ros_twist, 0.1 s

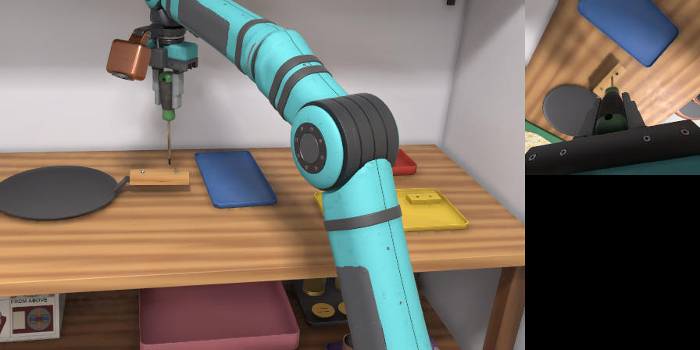R 713 492 210, -1 0 -100, -39 -92 0, 32. Camera -545 247 636, 91 3 -42, 6 -100 6

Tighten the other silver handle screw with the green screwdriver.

twist: {linear: {x: 0.007, y: -0.034, z: 0.003}, angular: {x: 0.01, y: 0.00, z: 1.67}}
gripper: {position: 0.022}
